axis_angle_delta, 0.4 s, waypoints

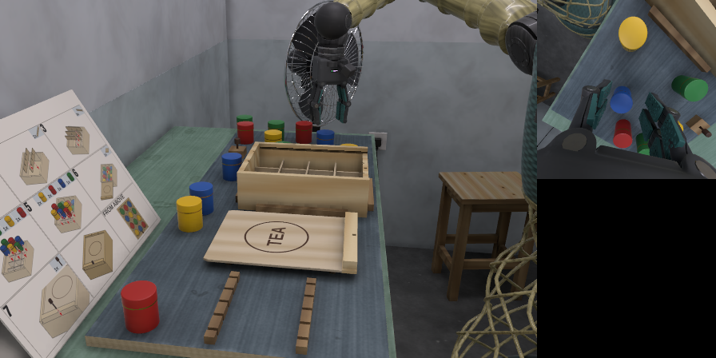R 508 -393 125, 1 1 -100, 100 7 1, 57. Base. Camera 858 827 469, -15 -91 -38, -99 16 -1

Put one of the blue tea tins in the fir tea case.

position: -0.2 0.0 -4.6; rotation: -0.98 0.21 -0.02 0.7
base: 0.0 0.0 0.0
